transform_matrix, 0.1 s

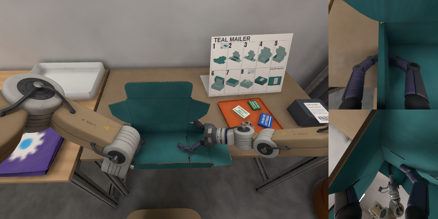R 437 -84 40, 32 87 -38, -84 8 -53, 81, tips 0 -49 146, 0 48 146. L 419 123 26, 69 2 -72, 3 -100 0, 12, tips 0 18 145, 0 -10 146. Base. Head -1 49. Camera 96 -3 599, 65 -1 -76, -2 -100 0
right matrix: 0.429 -0.844 0.322 0.437 -0.489 0.083 0.868 -0.084 -0.760 -0.530 -0.377 0.040; gripper: 0.081; thumb: 0.000 -0.049 0.146; index: 0.000 0.048 0.146
left matrix: 0.723 0.034 0.690 0.419 0.024 -0.999 0.024 0.123 0.690 -0.001 -0.724 0.026; gripper: 0.012; thumb: 0.000 0.018 0.145; index: 0.000 -0.010 0.146
base: 0.000 0.000 0.000
head: -0.022 0.861

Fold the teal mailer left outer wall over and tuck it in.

right matrix: 0.440 -0.835 0.330 0.435 -0.510 0.070 0.857 -0.085 -0.739 -0.545 -0.395 0.030; gripper: 0.099; index: 0.000 0.068 0.144
left matrix: 0.709 0.034 0.705 0.420 0.024 -0.999 0.025 0.123 0.705 -0.001 -0.709 0.028; gripper: 0.000; thumb: 0.000 0.008 0.142; index: 0.000 0.006 0.138
